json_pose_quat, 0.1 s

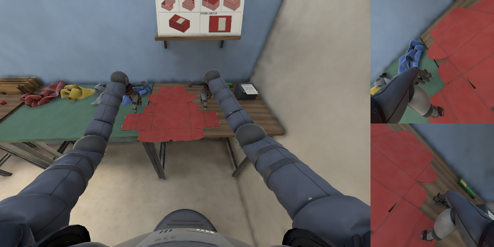R 722 -108 927, -20 -7 -98, 98 6 -20, 78, tips 15 0 124, 21 93 126, 4 94 125, -12 94 122, -28 96 106. L 696 297 928, -21 4 -98, -98 -6 21, 78, tips 15 0 124, 21 -93 126, 4 -94 125, -12 -94 122, -28 -96 106. Base. Head 1 49. Camera 128 1 1425, 66 1 -75, 1 -100 0
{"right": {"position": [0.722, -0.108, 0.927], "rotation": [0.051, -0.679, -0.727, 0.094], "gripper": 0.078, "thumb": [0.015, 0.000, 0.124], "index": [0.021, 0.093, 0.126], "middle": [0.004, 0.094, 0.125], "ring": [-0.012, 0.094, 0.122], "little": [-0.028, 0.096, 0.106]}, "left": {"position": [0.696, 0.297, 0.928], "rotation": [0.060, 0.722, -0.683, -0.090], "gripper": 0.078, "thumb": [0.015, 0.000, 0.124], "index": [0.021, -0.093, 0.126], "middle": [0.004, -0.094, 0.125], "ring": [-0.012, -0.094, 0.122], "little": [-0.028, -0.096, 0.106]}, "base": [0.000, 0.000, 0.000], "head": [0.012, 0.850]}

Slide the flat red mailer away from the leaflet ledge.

{"right": {"position": [0.723, -0.107, 0.908], "rotation": [0.051, -0.679, -0.727, 0.092], "gripper": 0.056, "thumb": [0.015, 0.013, 0.124], "index": [0.021, 0.082, 0.126], "middle": [0.004, 0.082, 0.125], "ring": [-0.012, 0.082, 0.122], "little": [-0.027, 0.083, 0.109]}, "left": {"position": [0.696, 0.298, 0.908], "rotation": [0.060, 0.722, -0.683, -0.088], "gripper": 0.056, "thumb": [0.015, -0.012, 0.124], "index": [0.021, -0.082, 0.126], "middle": [0.004, -0.082, 0.125], "ring": [-0.012, -0.082, 0.122], "little": [-0.027, -0.083, 0.109]}, "head": [0.009, 0.850]}
